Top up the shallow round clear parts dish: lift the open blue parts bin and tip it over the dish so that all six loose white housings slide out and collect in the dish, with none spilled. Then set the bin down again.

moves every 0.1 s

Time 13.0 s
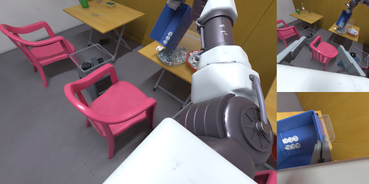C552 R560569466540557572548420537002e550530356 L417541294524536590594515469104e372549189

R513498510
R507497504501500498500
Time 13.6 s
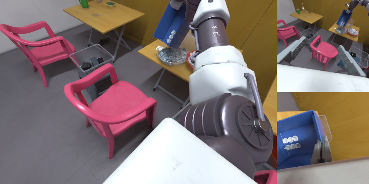C552 R565569470542553574545417534002e547531357 L417541294524536590594515469104e372549189

hold
hold
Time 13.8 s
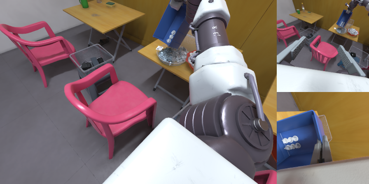C552 R565569471543552574544417533002e547532357 L417541294524536590594515469104e372549189

hold
R500497497
hold
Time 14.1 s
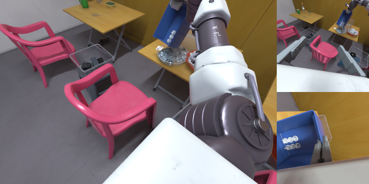C552 R565569470543552574544417533002e547532357 L417541294524536590594515469104e372549189

R501496498502500498500
R501496498504500495500
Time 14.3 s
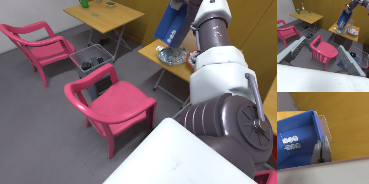C552 R566569471544550575543415532002e548532357 L417541294524536590594515469104e372549189

R501496498507500491500
R500497498508500489500
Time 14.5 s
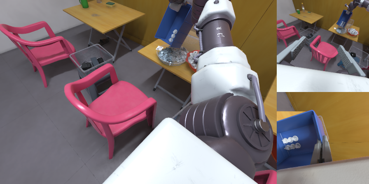C552 R566568471546546576539412529002e551532356 L417541294524536590594515469104e372549189

R498498497509500488500e515513499
R495498495509500488500
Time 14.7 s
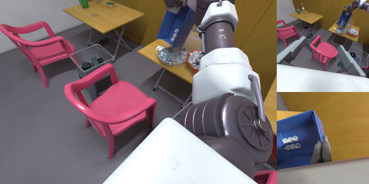C552 R565568471549537579531408524002e554534356 L417541294524536590594515469104e372549189

R493500492508500489500
R491500492507499490500
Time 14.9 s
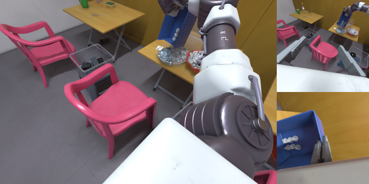C552 R563569469552526581522404517002e557536356 L417541294524536590594515469104e372549189

R491501491506500491500
R490501491506500492500e502510501
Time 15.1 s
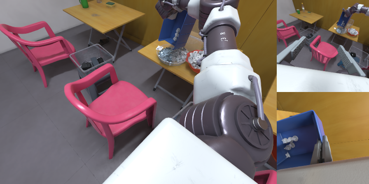C552 R562569468554520582516402513002e558537356 L417541294524536590594515469104e372549189

R489501490506500493500e503511500
R489501490506500493500
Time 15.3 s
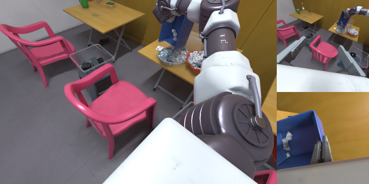C552 R560570466554514583512401509002e559539356 L417541294524536590594515469104e372549189

R489502490505500493500
R487502489505500493500
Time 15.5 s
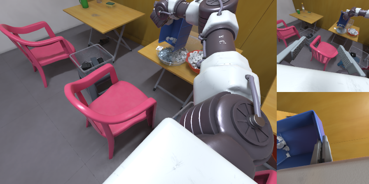C552 R557571464555509583507400506002e559541356 L417541294524536590594515469104e372549189

R487501488505500493500
R486501488506500493500
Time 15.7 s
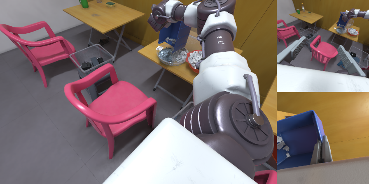C552 R555572462555504583503400503002e558542356 L417541294524536590594515469104e372549189

R486501489506500493500
R486502489505500493500
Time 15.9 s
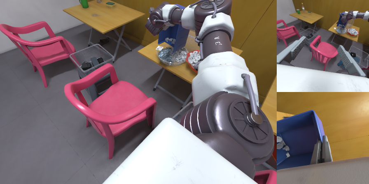C552 R552573460555498583498400499002e557543357 L417541294524536590594515469104e372549189

R487502489505500493500
R487502488505500493500
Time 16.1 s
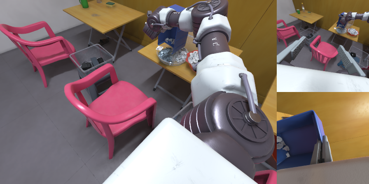C552 R549574458555493583494400496002e556544357 L417541294524536590594515469104e372549189

R488502489506500493500
R487503489506500493500
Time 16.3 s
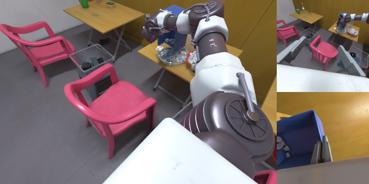C552 R547574456555488583490401492002e554546358 L417541294524536590594515469104e372549189

R488503490505500493500
R488503490505500492500
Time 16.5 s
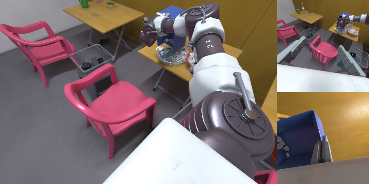C552 R544576455554483582485402489002e552547358 L417541294524536590594515469104e372549189

R489503490506500492500
R489504490506500492500
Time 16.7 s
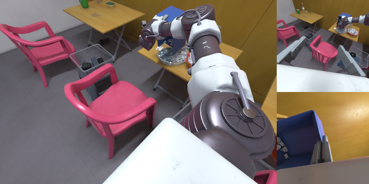C552 R542577453553477582480403485002e550549358 L417541294524536590594515469104e372549189

R489504490506500493500
R489504490506500493500
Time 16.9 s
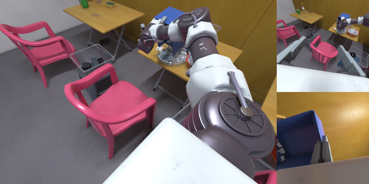C552 R540578451552472581476405482002e548551359 L417541294524536590594515469104e372549189

R488504490506500492500
R489505490506500491500
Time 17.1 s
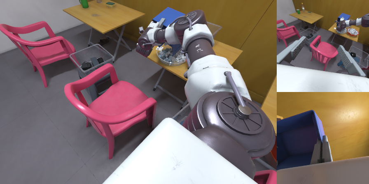C552 R538580450550466580471407479002e546553359 L417541294524536590594515469104e372549189

R489505490506500492500
R490505491506500493500
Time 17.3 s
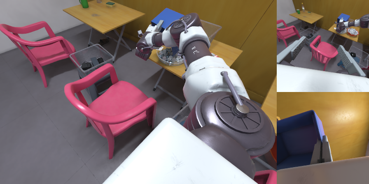C552 R536581448549462579468409476002e543556359 L417541294524536590594515469104e372549189

R493503493504500495500
hold
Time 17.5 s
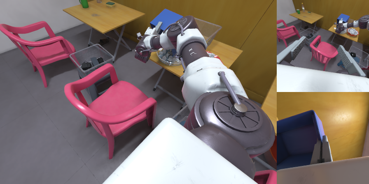C552 R534582447547458577464410473002e541558359 L417541294524536590594515469104e372549189

hold
hold
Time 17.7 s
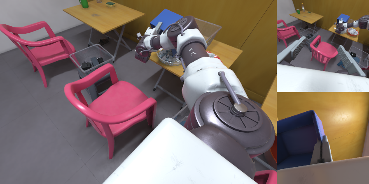C552 R534582447547458578464410473002e541558359 L417541294524536590594515469104e372549189

hold
hold
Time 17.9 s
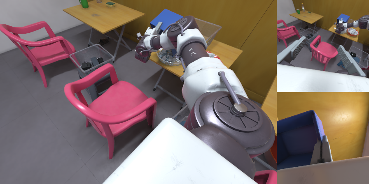C552 R534582447547458578464410474002e541558359 L417541294524536590594515469104e372549189

hold
R500496499
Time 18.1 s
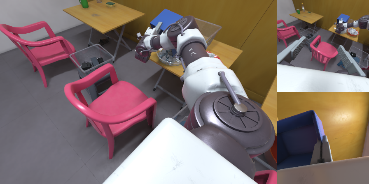C552 R534582447547458578464410474002e541558359 L417541294524536590594515469104e372549189

R500495499
hold
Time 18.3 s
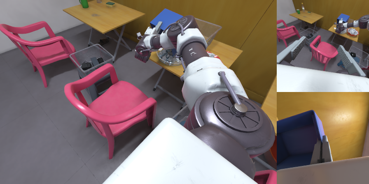C552 R534582447547458578464410474002e541557359 L417541294524536590594515469104e372549189

hold
hold
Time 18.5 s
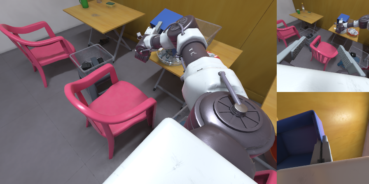C552 R534582447547458578464410474002e541557359 L417541294524536590594515469104e372549189

hold
R501497499
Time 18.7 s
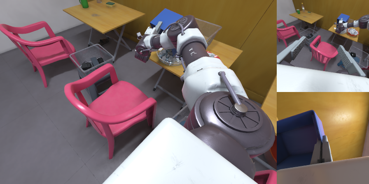C552 R534582447547458578464410474002e541557359 L417541294524536590594515469104e372549189

R502494499500500500500
R503489499498500502500
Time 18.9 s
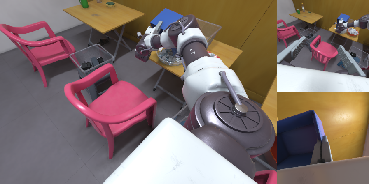C552 R535581447548460578465410474002e541557359 L417541294524536590594515469104e372549189

R505482500495499506500
R506477500493499509500
